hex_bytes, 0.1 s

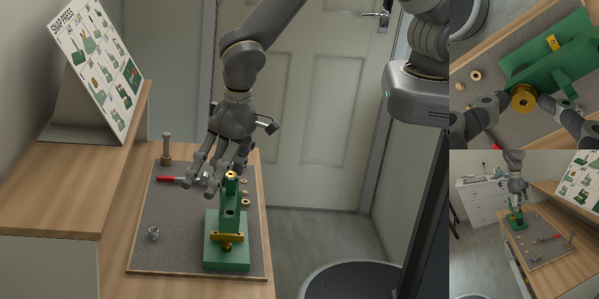R 59 624 1097, 0 100 0, -58 0 -82, 34, tips 0 -30 176, 30 123 159, 0 27 178, -30 121 160. Camera 1546, 3 46 89, 100 -7 0

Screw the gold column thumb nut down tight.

800800800800800800C4A800800800800800800800800800800800800
